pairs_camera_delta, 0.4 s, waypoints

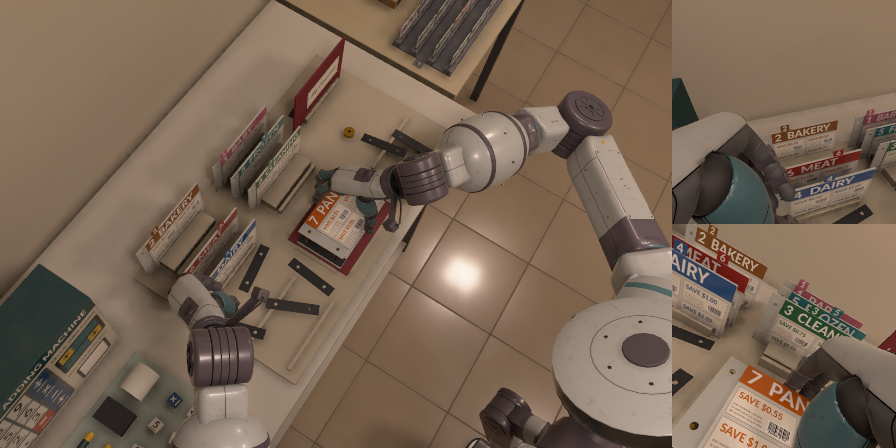R 18 -28 1470, -14 46 88, -83 -54 14, 105, tips 21 -4 153, 30 121 155, 6 120 155. L -202 127 1220, 23 6 97, 85 47 -23, 16, tips 21 -40 153, 30 -76 155, 5 -77 155. Base. Camera 1386, 9 -41 -91

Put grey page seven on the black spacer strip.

R: position x=+0 y=+6 z=+8 grip=-14 thumb thumb_x=+0 thumb_y=+13 thumb_z=+2 index index_x=+0 index_y=-9 index_z=+2 middle middle_x=+0 middle_y=-4 middle_z=-1 | L: position x=+0 y=+0 z=+0 thumb thumb_x=+0 thumb_y=+1 thumb_z=+0 index index_x=+0 index_y=+1 index_z=+0 middle middle_x=+0 middle_y=+1 middle_z=+0 | base forward=+1 left=+0 turn_left=+0.0
